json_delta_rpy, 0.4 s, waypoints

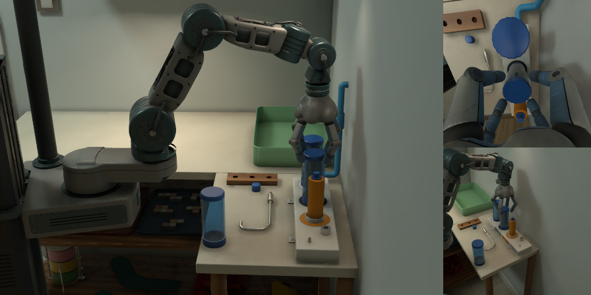R 631 -65 178, 0 0 -100, 40 -92 0, 69, tips 0 -44 157, 44 0 158, 0 44 158, -44 0 158. Base. Camera 150 -1413 812, 16 90 -40, 98 -18 -3

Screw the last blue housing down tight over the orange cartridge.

{"arm": {"position": {"x": -58.0, "y": -17.3, "z": 30.1}, "rotation": {"roll": 0.1, "pitch": 0.0, "yaw": 24.3}, "grip": 0.44, "thumb": {"thumb_x": 0.0, "thumb_y": -1.0, "thumb_z": 1.0}, "index": {"index_x": 0.9, "index_y": 0.0, "index_z": -0.1}, "middle": {"middle_x": 0.0, "middle_y": 0.5, "middle_z": -0.1}, "ring": {"ring_x": -0.5, "ring_y": 0.0, "ring_z": -0.1}}}
